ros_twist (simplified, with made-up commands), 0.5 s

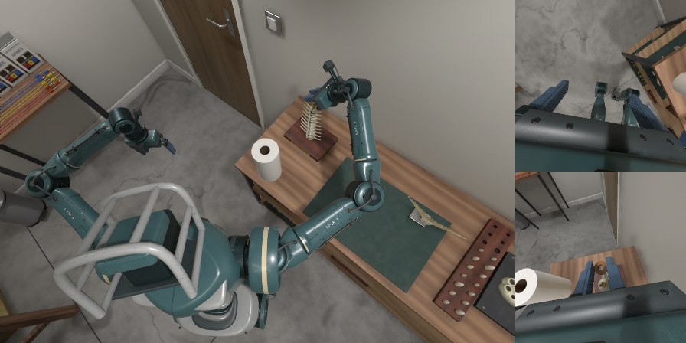R 602 -353 288, 48 57 -67, 77 -64 0, 23. L 418 214 252, 0 0 -100, 0 -100 0, 110. Base. Camera 22 -289 1032, 36 14 -92, 4 -99 -14

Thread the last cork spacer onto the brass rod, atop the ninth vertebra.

right_twist: {linear: {x: -0.030, y: -0.027, z: -0.008}, angular: {x: 0.00, y: 0.00, z: 0.00}}
right_gripper: {position: 0.016}
left_twist: {linear: {x: 0.000, y: 0.000, z: 0.000}, angular: {x: 0.00, y: 0.00, z: 0.00}}
left_gripper: {position: 0.110}
cmd_vel: {linear: {x: 0.000, y: 0.000}, angular: {z: 0.000}}
